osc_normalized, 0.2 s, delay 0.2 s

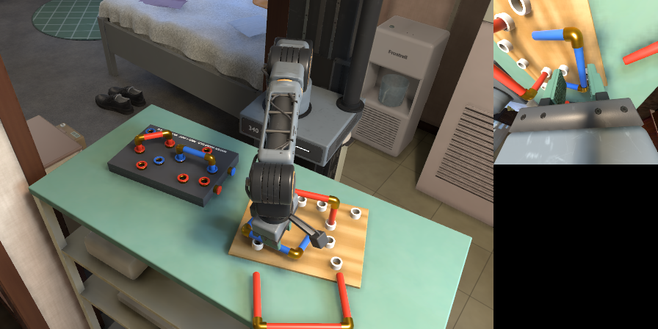R 584 253 936, -25 -2 -97, 97 5 -25, 38. Base. Camera 1107 490 1623, -64 -39 -66, -54 84 3

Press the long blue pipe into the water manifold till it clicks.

[0.002, -0.001, -0.020, 0.000, 0.000, 0.000, 0.20, 0.000, 0.000, 0.000]
